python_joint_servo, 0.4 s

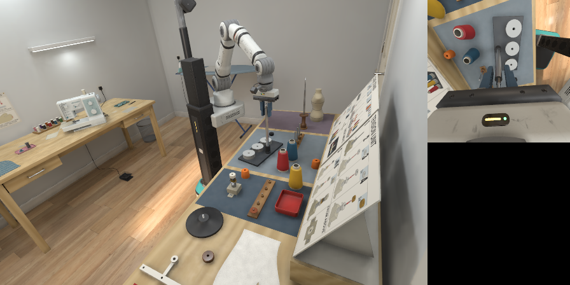R joints 107 31 88 0 62 -120, -110 -555 1038, 0 1 -100, -22 97 1, 24. Torso joints 514. Base. Camera -890 -1277 1493, 47 74 -48, 79 -59 -15
arm.servo_j([1.867, 0.545, 1.529, -0.002, 1.075, -2.090])
arm.gripper.move(0.024)
torso.move(0.514)
base.move(0.000, 0.000, 0.000)

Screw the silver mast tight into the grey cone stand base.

arm.servo_j([1.867, 0.545, 1.528, -0.002, 1.076, -2.178])
arm.gripper.move(0.000)
